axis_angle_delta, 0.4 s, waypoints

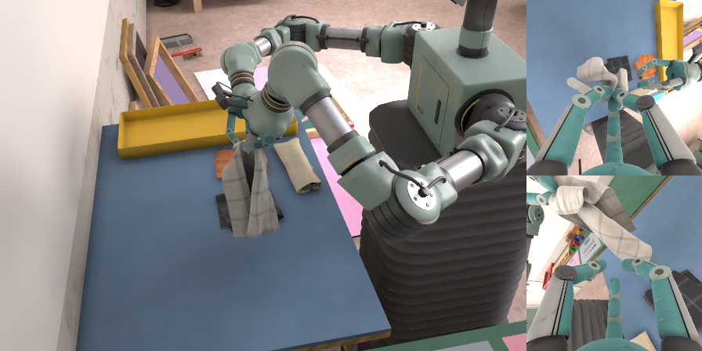R 531 8 250, -1 89 -45, 24 -43 -87, 27, tips 0 -22 147, 19 10 147, -19 11 147. L 541 151 352, 29 -43 -85, 34 -79 51, 2, tips 0 5 148, 10 -6 150, -8 -6 149. Base. Camera 609 1028 961, -8 -78 -62, -99 14 -5

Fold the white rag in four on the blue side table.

right position: 0.6 1.0 3.1; rotation: 0.31 0.88 0.36 6.1; gripper: 2.8; index: 0.0 0.0 0.0; middle: 0.0 0.0 0.0
left position: 0.1 0.5 -0.5; rotation: -0.23 -0.15 -0.96 14.7; gripper: 1.8; thumb: 0.0 -1.9 -1.1; index: -2.6 1.6 -1.8; middle: 2.4 1.5 -1.8
base: 0.0 0.0 0.0
